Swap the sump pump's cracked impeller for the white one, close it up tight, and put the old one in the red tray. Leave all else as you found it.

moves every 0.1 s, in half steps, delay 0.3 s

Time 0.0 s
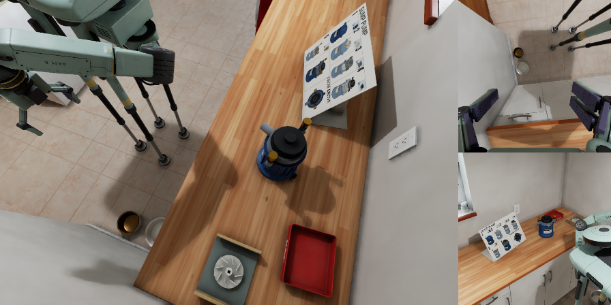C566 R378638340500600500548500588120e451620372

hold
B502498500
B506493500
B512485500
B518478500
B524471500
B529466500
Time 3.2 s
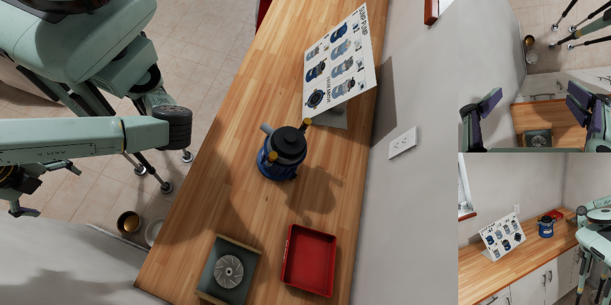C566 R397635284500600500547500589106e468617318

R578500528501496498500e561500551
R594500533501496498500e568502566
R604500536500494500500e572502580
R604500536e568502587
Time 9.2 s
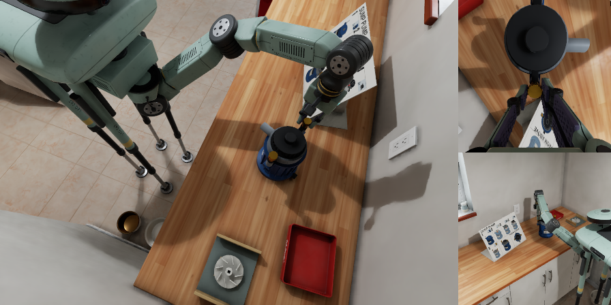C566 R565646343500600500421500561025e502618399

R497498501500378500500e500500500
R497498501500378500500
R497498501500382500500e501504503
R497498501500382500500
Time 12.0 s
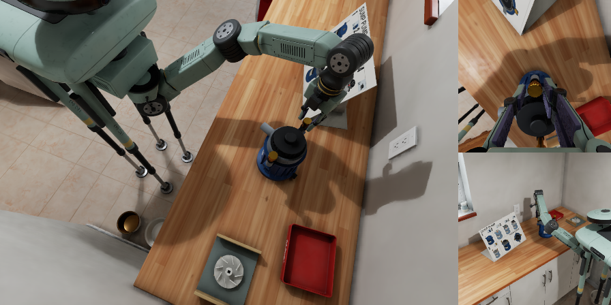C566 R565646344500600500555500416033e505622400

R500500500501620498500e503504499
R500500500501618498500
R500500500500620500500e497496501
R500500500500620500500
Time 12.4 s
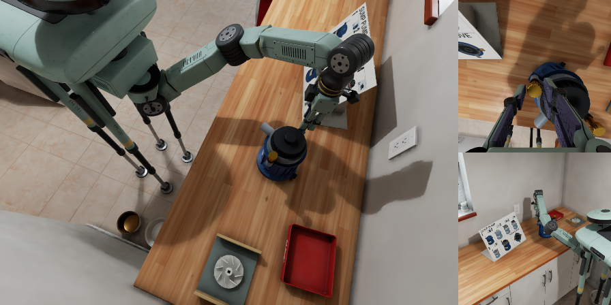C566 R565646343499600500472500404033e507625399

R500500500500620500500e497496501
R500500500500620500500
R500500500500618500500e501498498
R500500500500620500500
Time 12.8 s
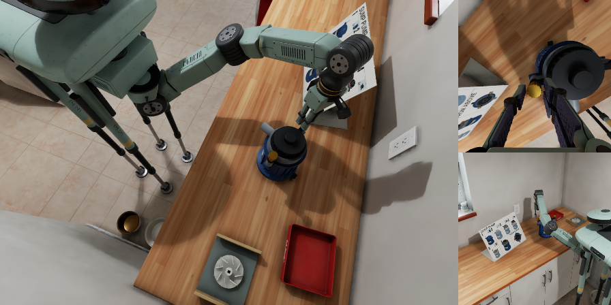C566 R565646344500600500409500460033e507625399

R500500500500622500500e500498500
R500500500500620500500
R500500500500620500500e501498498
R500500500500620500500
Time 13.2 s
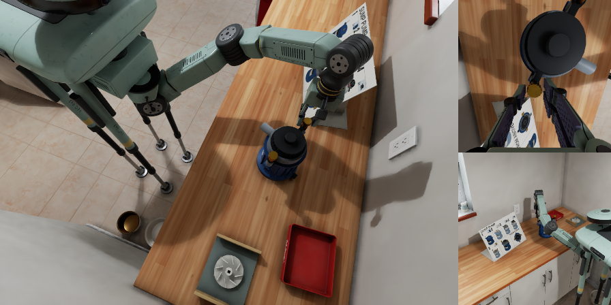C566 R565646344500600500410500543033e507625399

R500500500500620500500e498498499
R500500500500618500500
R500500500501592498488e499496502
R500500500500550500500
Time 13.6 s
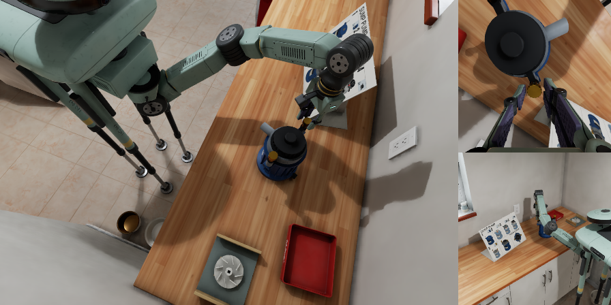C566 R565646344500600500475500597033e507626399

R500500500
hold
hold
R500500500500500500495
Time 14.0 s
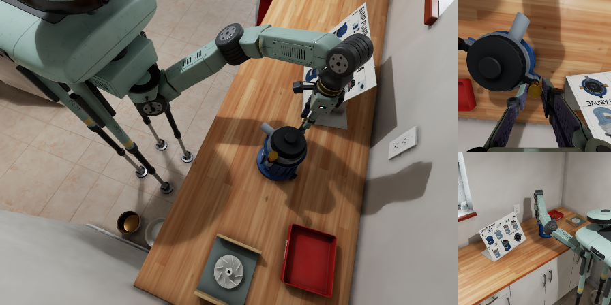C566 R565646344500600500528500596025e507625400

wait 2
R500500500500452500500
R500500500500402500500
R500500500500380500500
R500500500500382500500
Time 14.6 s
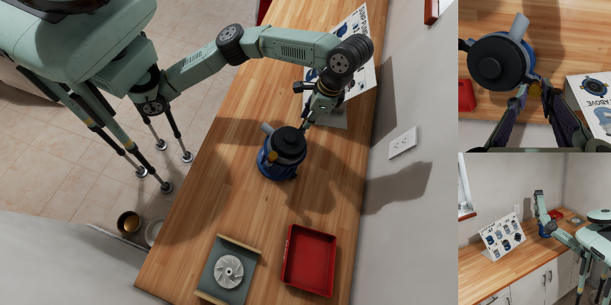C566 R565646344500600500526500597025e507625399

R500500500500380500500
R499500502500380500500
R499500502500378500500
R499500502500380500500
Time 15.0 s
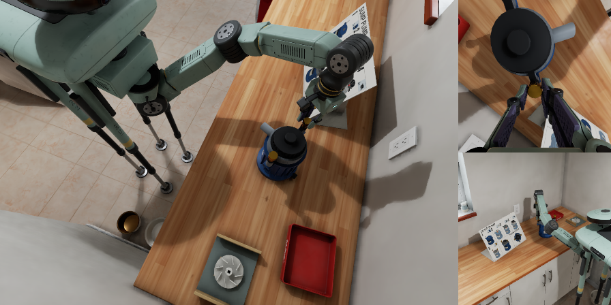C566 R565646343500600500445500583025e505623399

R499500502500380500500
R499500502500378500500
R497500501500382500500e498496499
R497500501500382500500
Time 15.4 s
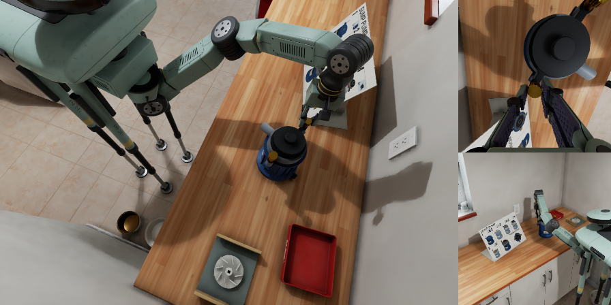C566 R565646343500600500401500511025e504620399

R497500501500380500500e502502501
R497500501500378500500
R497500501499380502500e502502501
R497500501499380502500e502504501
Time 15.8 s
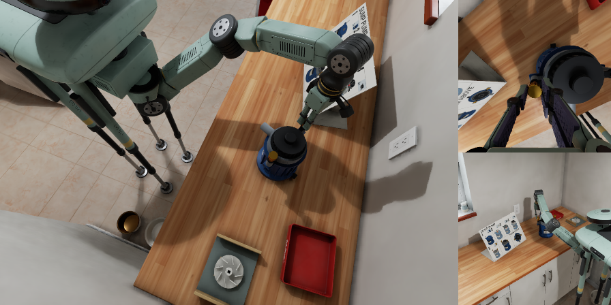C566 R565646343500600500427500432025e502618399

R498500499499380502500e502504501
R498500499500378500500e502500501
R498500499500382500500e502500501
R498500499500382500500e500502500
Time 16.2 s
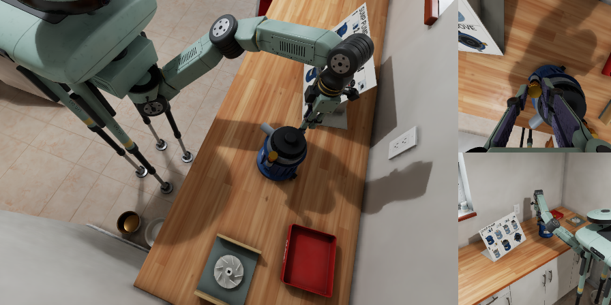C566 R565646344500600500506500400025e502618399

R498500499499380502500e500502500
R498500499500380500500e500500500
R498500499500378500500e499500502
R498500499500388500510e500500500
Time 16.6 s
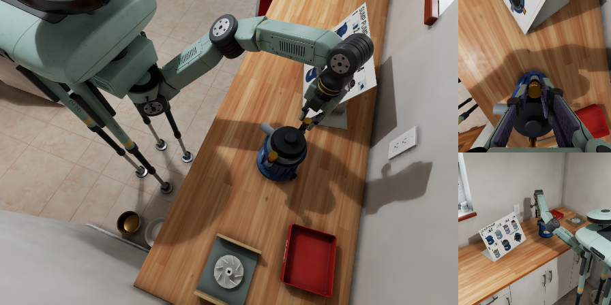C566 R565645344500600500579500439025e502618399

R498500499498428499508
R500500500
R502498501500494500500
R500500500500508500500
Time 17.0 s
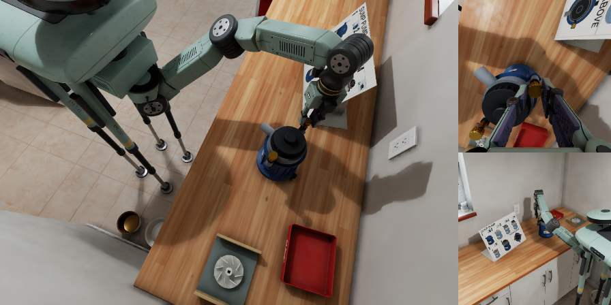C566 R565645343500600500599500515028e502618399

R500500500500548500500
R500500500500592500500
R501500498500616500500
R500500500500618500500
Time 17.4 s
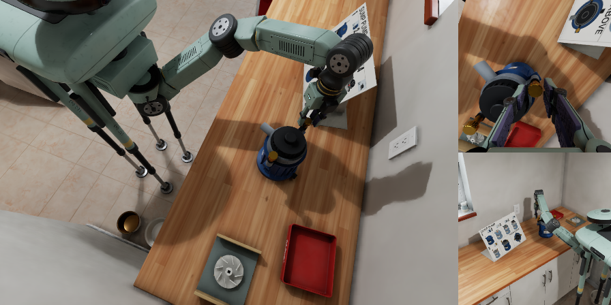C566 R565645343501600500599500516033e502618399

R500500500502620501500
R500500500500620500500
R500502500500618500500
R499500502500620500500
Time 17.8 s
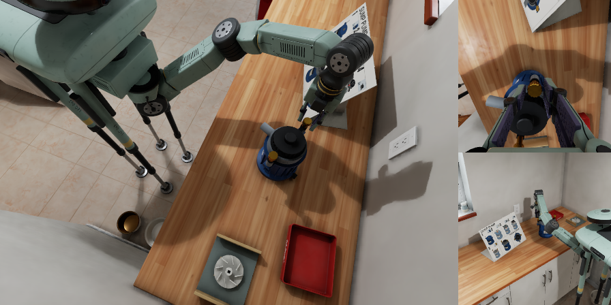C566 R565645344500600499579500438033e504621400

R500500500500618500500
R501500498500618500500e504504498
R501500498501622498500
R500500500501622498500e497496501
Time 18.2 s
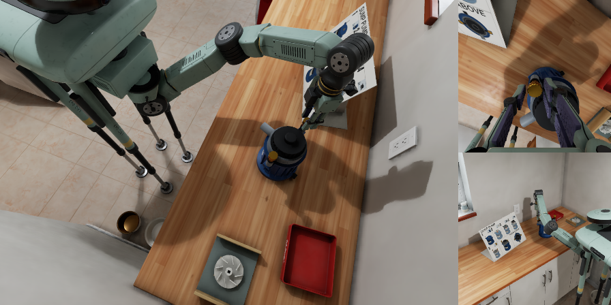C566 R565645344499600500504500400033e506624399

R500500500500622500500
R500500500500618500500e498498499
R500500500500618500500
R499500502500620500500e499496502
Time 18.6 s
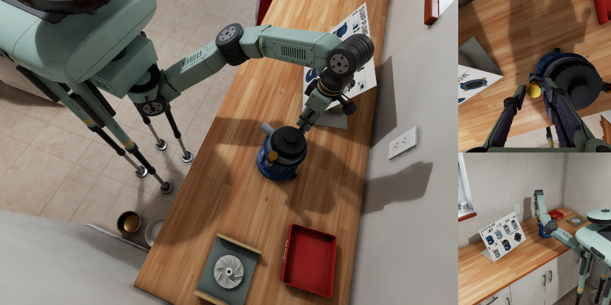C566 R565645344500600500426500433033e507625399

R500500500500620500500
R500500500500618500500e500498500
R500500500500622500500
R500500500500618500500e501498498
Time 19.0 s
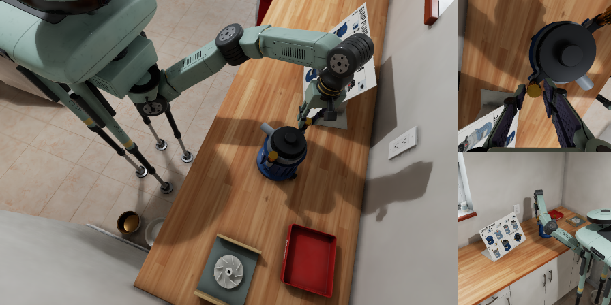C566 R565645344500600500401500512033e507625399

R500500500500620500500
R500500500500620500500e498498499
R500500500500618500500
R500500500501610498488e499498502
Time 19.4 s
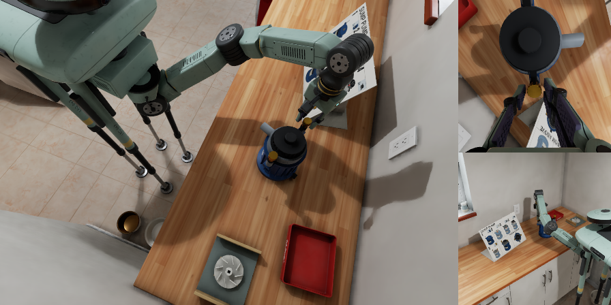C566 R565645344500600500445500584033e507625399

R500500500500572500500
R500500500
R500500500500504500500
hold
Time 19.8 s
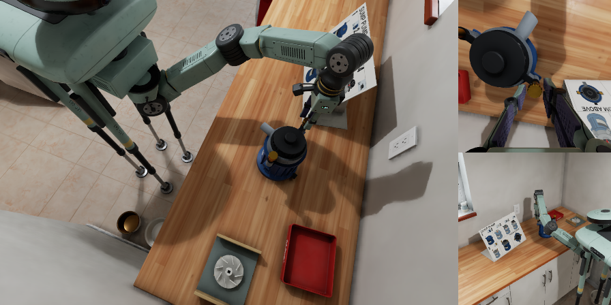C566 R565645343501600500523500597029e507626399

R500500500500500500495
R500500500500492500500
R500500500500452500500
R500500500500408500500
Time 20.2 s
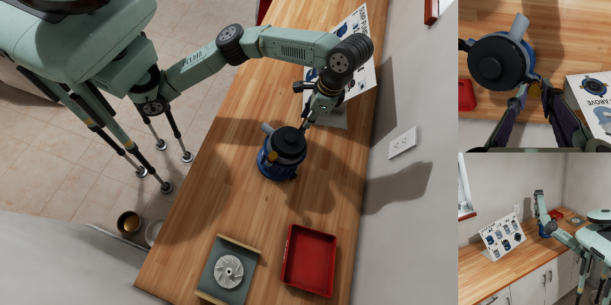C566 R565645344500600500528500596025e507625399

R500500500500384500500
R500500500500378500500
R500500500500382500500
R500500500500382500500e487478499
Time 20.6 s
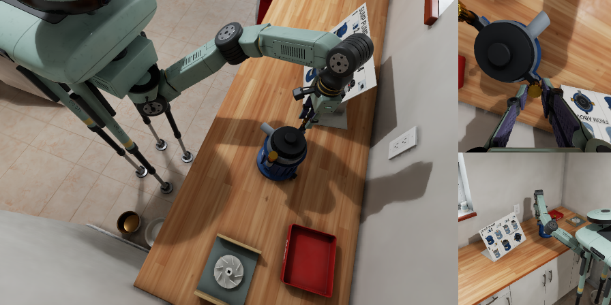C566 R565645343500600500484500599025e506624399

R499500502500380500500
R499500502500378500500
R499500502500380500500
R499500502500380500500e498496499
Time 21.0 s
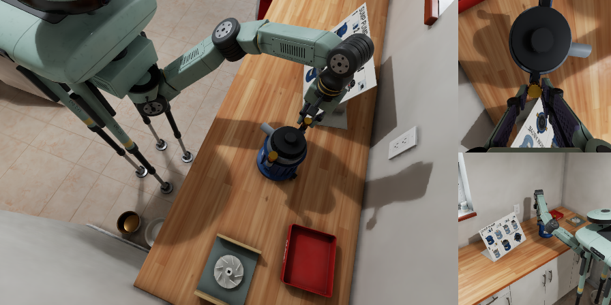C566 R565645343500600500415500553025e504621399

R499500502500380500500
R497500501500382500500e502502501
R497500501500382500500e503504502
R497500501500380500500
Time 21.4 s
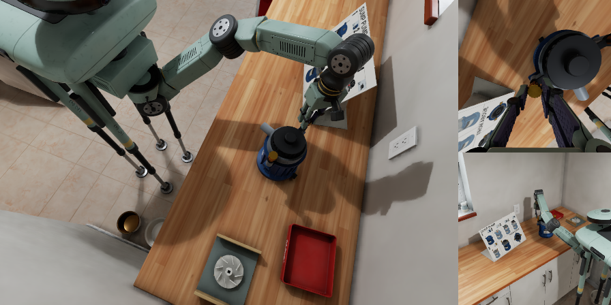C566 R565645343500600500405500468025e502618399

R497500501500380500500e499500502
R497500501500380500500e502504501
R497500501499382502500e502504501
R498500499499382502500e502502501
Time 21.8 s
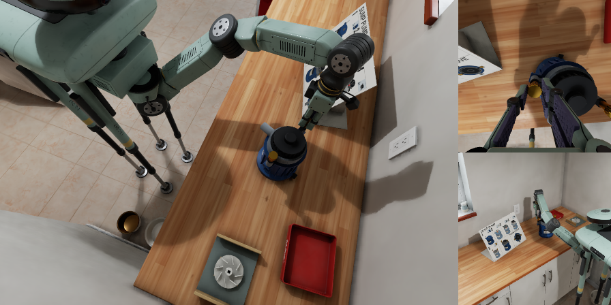C566 R565645344500600500463500407025e502618399

R498500499500380500500e502502501
R498500499500380500500e501502503
R498500499500378500500e499500502
R498500499500380500500e499500502
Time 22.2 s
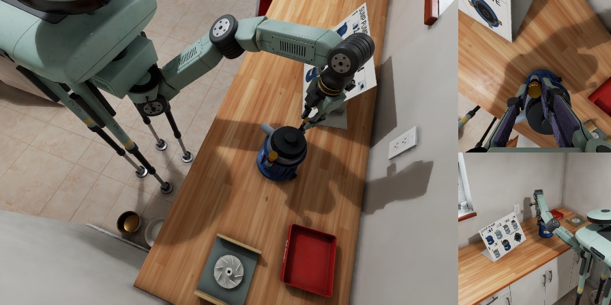C566 R565645344500600500546500411025e502618399

R498500499500380500500e499500502
R498500499498388499500e500502504
R498500499498428499500
R500500500500472500500
